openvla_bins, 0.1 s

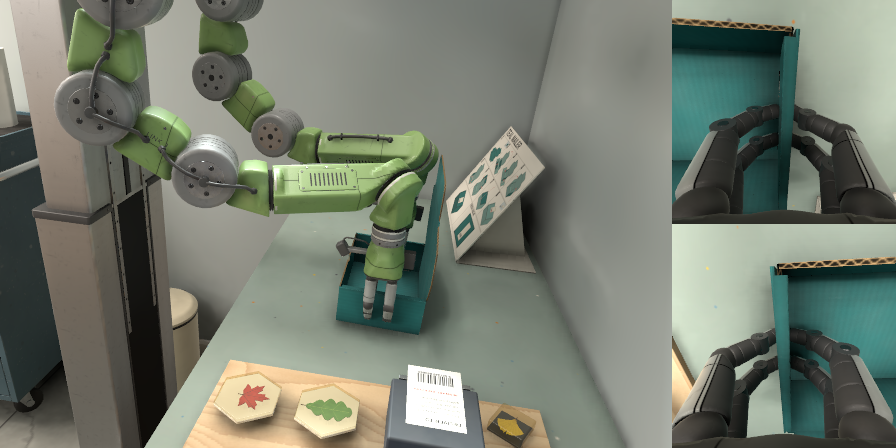R 80 167 928, -7 92 40, 18 -38 91, 5, tips 19 -9 144, 18 11 143, -18 12 144, -18 -9 144. L 123 70 1145, -17 87 47, 16 -45 88, 4, tips 19 9 145, 18 -11 143, -18 -11 142, -18 8 143. Base. Camera 1381, 7 -91 -41

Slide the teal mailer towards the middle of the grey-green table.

128 128 128 128 128 128 0 128 128 128 128 128 128 128 128 128 128 128 128 127 128 128 128 128 128 0 128 128 128 128 128 128 128 128 128 128 128 128 128 128 128
